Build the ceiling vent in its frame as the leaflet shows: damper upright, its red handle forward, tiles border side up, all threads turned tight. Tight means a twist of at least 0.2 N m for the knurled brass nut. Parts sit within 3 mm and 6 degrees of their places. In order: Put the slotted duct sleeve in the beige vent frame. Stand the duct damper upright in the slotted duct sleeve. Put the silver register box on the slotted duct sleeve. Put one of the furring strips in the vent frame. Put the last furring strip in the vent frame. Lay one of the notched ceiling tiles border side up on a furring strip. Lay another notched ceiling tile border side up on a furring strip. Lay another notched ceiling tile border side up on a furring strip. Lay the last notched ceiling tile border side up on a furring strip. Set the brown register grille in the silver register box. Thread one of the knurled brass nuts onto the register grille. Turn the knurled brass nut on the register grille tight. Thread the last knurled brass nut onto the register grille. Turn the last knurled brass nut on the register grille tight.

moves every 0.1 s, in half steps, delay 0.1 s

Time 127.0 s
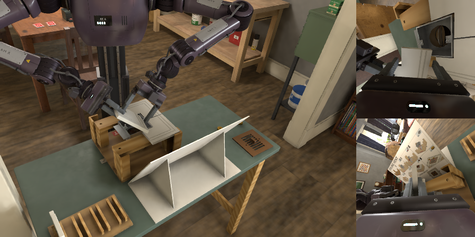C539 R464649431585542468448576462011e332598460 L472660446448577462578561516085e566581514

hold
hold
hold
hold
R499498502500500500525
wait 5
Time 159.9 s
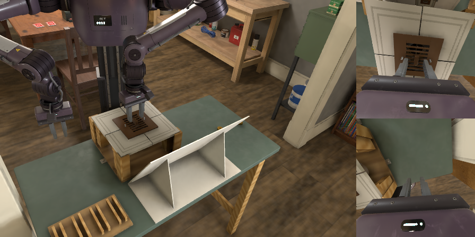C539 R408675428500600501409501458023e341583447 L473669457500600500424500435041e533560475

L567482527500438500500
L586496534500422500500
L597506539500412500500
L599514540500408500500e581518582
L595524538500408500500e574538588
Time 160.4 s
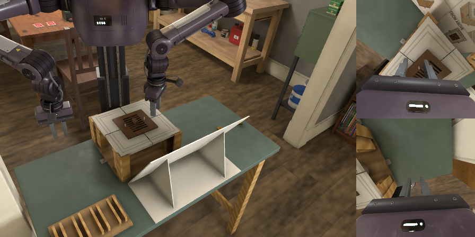C539 R408675428500600501409501458023e341583447 L496668466500600500489500401041e554562493

L591532536500408500500e565548592
L591542536500408500500e552546593
L589544535500406500500e544548596
L591544536501406498500
L591546536501408498500
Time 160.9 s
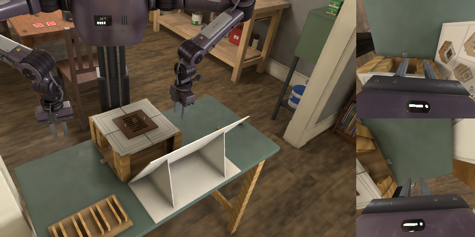C539 R408674428500600500409501458023e341583447 L522680476500600500571500430041e568574521

L589546535498408499500
L590544533498408499500
L589544535500408500500
L588544534500408500500
L587542532500410500500
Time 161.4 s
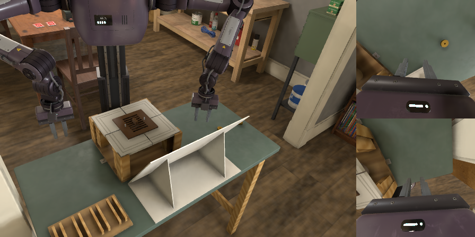C539 R408675428500600500409500458023e341583447 L545692485500600500600500504041e570578538

L579538530500418500500
L571534529499428497500
L558528523499440497500
L544522519500452500500
L532514513500466500500
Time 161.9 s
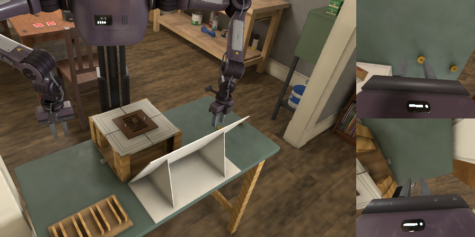C539 R408675428500600500409500458023e341583447 L565702492500600501574500567041e569580546

L518508508500478500500
L508504506498488499500
hold
L499498502
hold
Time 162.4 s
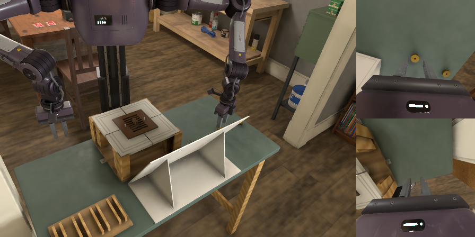C539 R408675428500600500409500458023e341583447 L569704494500600500563500578041e569580546

hold
hold
L497498501
L494498499
hold
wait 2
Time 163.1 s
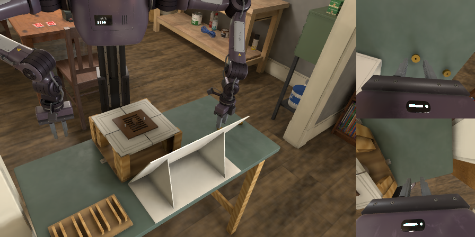C539 R408675428500600500409500458023e341583447 L568704493500600500563500578041e569580546

L499508502500498500500
L498518504
L498526504
L497528501
L497524501
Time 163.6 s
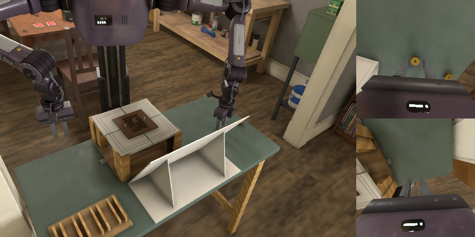C539 R408675428500600500409500458023e341583447 L568709494500600500562500578041e569582542

L497514501
L499506502
hold
hold
hold
L498496499500500500475
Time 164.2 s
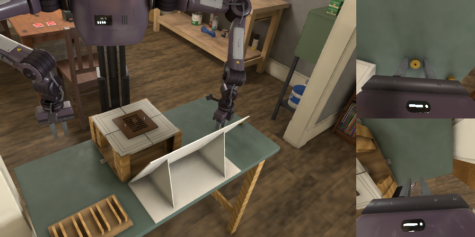C539 R408675428500600500409500458023e341583447 L568712494500600500562500578041e569583541

hold
L497498501
hold
hold
hold
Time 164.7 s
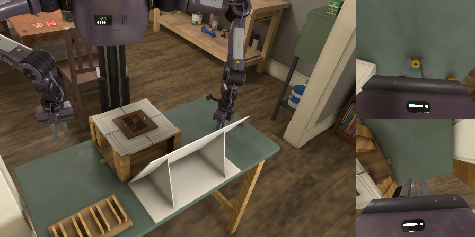C539 R408675428500600500409500458023e341583447 L568711494500600500562500578025e569583541

hold
L499498502
L499490502
L499472502
L486456496500504500500
L466444488500510500500
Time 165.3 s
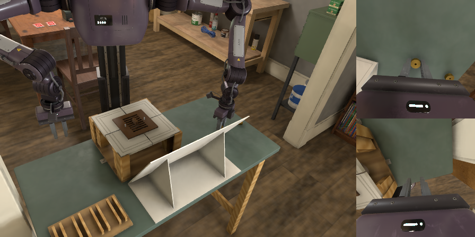C539 R408675428500600500409500458023e341583447 L567706493500600500563500577025e569581544

L439436480501518498500
L412432470501526498500
L399432466502532501500
L396432462502534501500
L396434462500534500500
